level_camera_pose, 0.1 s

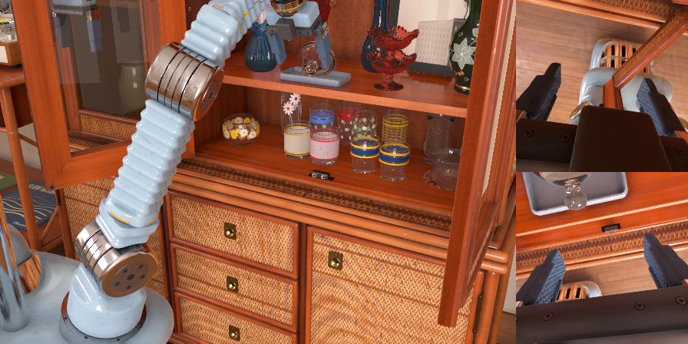R 90 279 1186, 24 90 36, 86 -3 -51, 94. L -433 286 1394, 0 100 0, 87 0 -50, 94. Camera 1190, -1 41 91, 100 2 0
R522570547524590536586497449094 L392571598500600500587500450094

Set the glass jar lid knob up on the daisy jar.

R520569553524588541586500450094
